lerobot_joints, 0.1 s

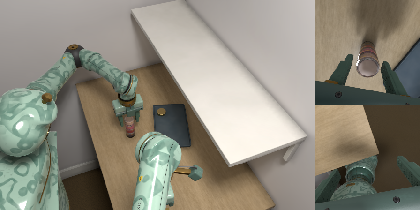R joints 144 42 -95 106 -101 128 -159, 432 -182 324, 0 0 -100, 0 -100 0, 110. L joints 95 64 -79 125 129 -118 -163, 431 278 93, 0 1 -100, 99 12 0, 55. Torso joints 217. Base. Camera 348 -500 1033, 17 65 -74, 97 -24 1
{"right_j1.pos": 143.7, "right_j2.pos": 41.7, "right_j3.pos": -95.0, "right_j4.pos": 105.9, "right_j5.pos": -100.9, "right_j6.pos": 128.2, "right_j7.pos": -159.1, "right_grip.pos": 100, "left_j1.pos": 95.5, "left_j2.pos": 64.4, "left_j3.pos": -79.0, "left_j4.pos": 125.4, "left_j5.pos": 128.6, "left_j6.pos": -117.8, "left_j7.pos": -162.7, "left_grip.pos": 50, "t1.pos": 217.0, "forward.pos": 0.0, "left.pos": 0.0, "turn_left.pos": 0.0}

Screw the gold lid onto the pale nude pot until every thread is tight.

{"right_j1.pos": 143.6, "right_j2.pos": 41.8, "right_j3.pos": -95.0, "right_j4.pos": 106.0, "right_j5.pos": -100.9, "right_j6.pos": 128.2, "right_j7.pos": -159.1, "right_grip.pos": 100, "left_j1.pos": 102.3, "left_j2.pos": 64.5, "left_j3.pos": -81.8, "left_j4.pos": 125.2, "left_j5.pos": 133.4, "left_j6.pos": -118.9, "left_j7.pos": -139.9, "left_grip.pos": 50, "t1.pos": 217.1, "forward.pos": 0.1, "left.pos": -0.1, "turn_left.pos": 0.0}
